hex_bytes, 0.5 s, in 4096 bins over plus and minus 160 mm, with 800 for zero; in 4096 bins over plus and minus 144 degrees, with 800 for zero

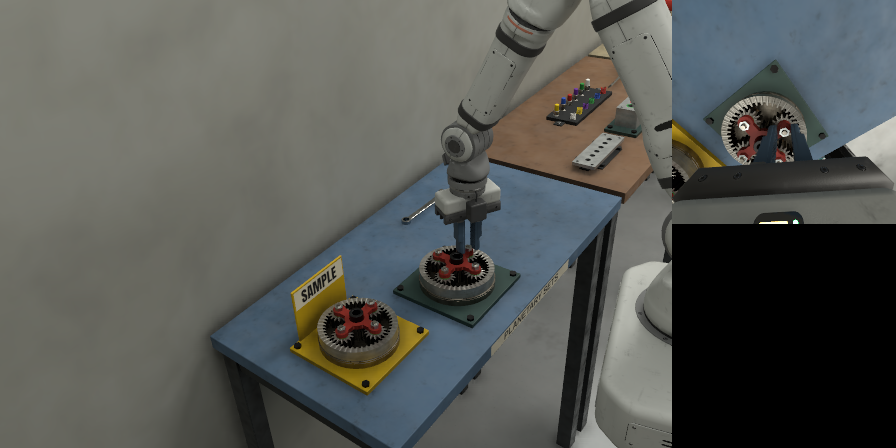R 174 739 1031, 1 100 -1, 95 0 30, 19. Base. Camera 814, -6 54 84, 99 11 0

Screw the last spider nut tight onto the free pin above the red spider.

7FB8067FA800804488D3C800800800
